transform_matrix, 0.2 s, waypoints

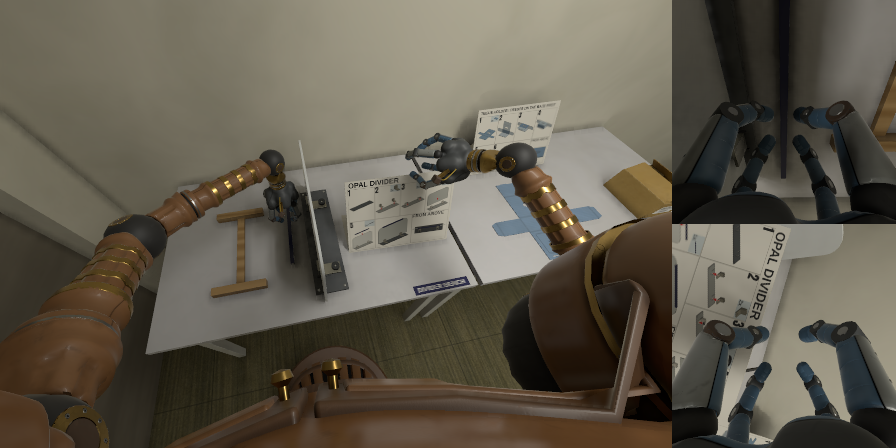R 665 -401 352, 71 41 -57, 71 -41 58, 65, tips 0 -42 179, 42 0 178, 0 42 179, -42 0 179. L 739 72 79, 0 0 -100, -70 72 0, 45, tips 0 32 179, 33 0 179, 0 -32 179, -33 0 179. Base. Head -11 56. Camera 106 -16 923, 54 -10 -84, -19 -98 0
right matrix: -0.003 0.706 0.708 0.665 0.815 -0.409 0.411 -0.401 0.580 0.578 -0.574 0.352; gripper: 0.065; thumb: 0.000 -0.042 0.179; index: 0.042 0.000 0.178; middle: 0.000 0.042 0.179; ring: -0.042 0.000 0.179
left matrix: -0.718 -0.696 -0.005 0.739 -0.696 0.718 0.000 0.072 0.003 0.003 -1.000 0.079; gripper: 0.045; thumb: 0.000 0.032 0.179; index: 0.033 0.000 0.179; middle: 0.000 -0.032 0.179; ring: -0.033 0.000 0.179
base: 0.000 0.000 0.000
head: -0.191 0.986

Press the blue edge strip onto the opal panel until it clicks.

right matrix: -0.003 0.706 0.708 0.666 0.814 -0.410 0.412 -0.401 0.581 0.578 -0.574 0.351
left matrix: -0.712 -0.702 -0.003 0.740 -0.702 0.712 0.000 0.072 0.002 0.002 -1.000 0.079; gripper: 0.046; index: 0.032 0.000 0.179; middle: 0.000 -0.033 0.179
head: -0.181 0.986
